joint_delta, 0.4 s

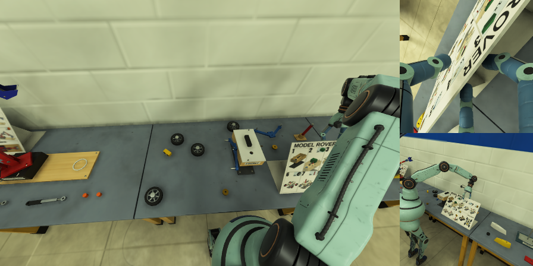R joints 44 51 60 -17 89 -40, 349 -447 244, -50 1 -87, 87 -1 -50, 43, tips 0 -30 147, 25 15 146, -25 15 146. Torso joints 322. Base. Camera 43 205 767, 62 -4 -78, -7 -100 0

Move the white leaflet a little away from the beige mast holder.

R500500500500500500489t500507500i496497500m505497500 B500500500
